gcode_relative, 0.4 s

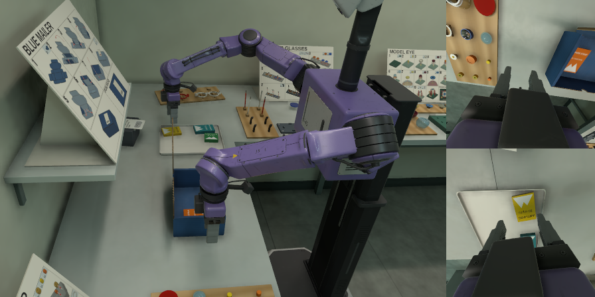R 582 -399 913, 0 0 -100, 15 -99 0, 69. L 504 320 959, 0 0 -100, -1 -100 0, 41. Base. Camera 626 987 1661, -17 -82 -54, -99 15 8

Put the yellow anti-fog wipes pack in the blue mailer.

T1 G91 G1 X1.2 Y-4.3 Z-13.4
